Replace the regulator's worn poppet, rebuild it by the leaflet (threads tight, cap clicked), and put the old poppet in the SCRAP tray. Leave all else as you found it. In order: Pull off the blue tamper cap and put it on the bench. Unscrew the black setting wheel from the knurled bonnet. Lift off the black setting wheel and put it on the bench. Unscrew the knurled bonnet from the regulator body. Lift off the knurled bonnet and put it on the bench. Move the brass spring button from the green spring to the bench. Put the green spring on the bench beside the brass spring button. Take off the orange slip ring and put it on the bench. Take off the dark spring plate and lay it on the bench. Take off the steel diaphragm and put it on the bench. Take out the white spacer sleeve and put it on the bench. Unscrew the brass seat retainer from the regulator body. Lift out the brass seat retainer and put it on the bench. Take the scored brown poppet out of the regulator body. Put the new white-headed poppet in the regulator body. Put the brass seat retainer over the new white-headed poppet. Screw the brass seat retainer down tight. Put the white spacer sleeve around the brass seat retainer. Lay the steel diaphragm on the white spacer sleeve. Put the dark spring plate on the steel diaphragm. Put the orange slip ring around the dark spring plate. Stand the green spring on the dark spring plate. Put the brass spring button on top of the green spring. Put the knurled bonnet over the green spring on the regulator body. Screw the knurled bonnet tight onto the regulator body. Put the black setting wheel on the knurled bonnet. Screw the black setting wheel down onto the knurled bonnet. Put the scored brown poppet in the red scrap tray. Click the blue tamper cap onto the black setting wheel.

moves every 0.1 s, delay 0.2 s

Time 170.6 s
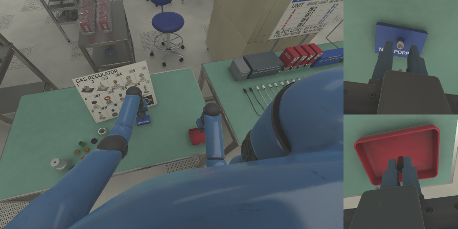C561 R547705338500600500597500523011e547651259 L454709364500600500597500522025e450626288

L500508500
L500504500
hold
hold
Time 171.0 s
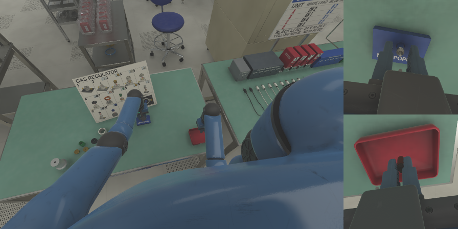C561 R547705338500600500597500523011e547651259 L454714364500600500597500522025e451624290

L500500500500500500475
hold
hold
L500499500
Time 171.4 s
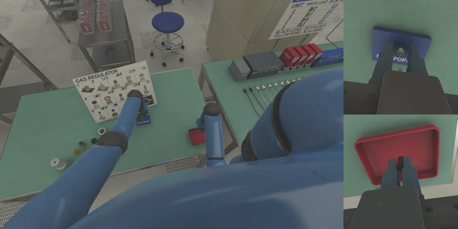C561 R547705338500600500597500523011e547651259 L454714364500600500597500522023e451624291

hold
hold
L500499500
L500494500
L499487499
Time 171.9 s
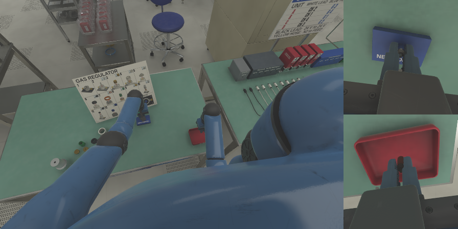C561 R547705338500600500597500523011e547651259 L454714364500600500597500522011e451624290

L494481493
L487477487
R500499499 L478476477
L471477469
